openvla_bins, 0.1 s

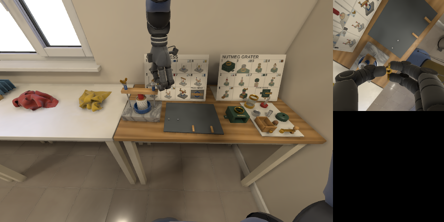R -26 -113 567, 0 74 68, 50 59 -64, 4, tips 0 -16 158, 15 10 160, -15 10 160. Base. Head -6 42. Camera 1349, 0 -74 -68

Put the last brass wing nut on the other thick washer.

120 118 129 129 120 121 1 128 128 128 128 128 128 128 128 128 128 128 128 128 128
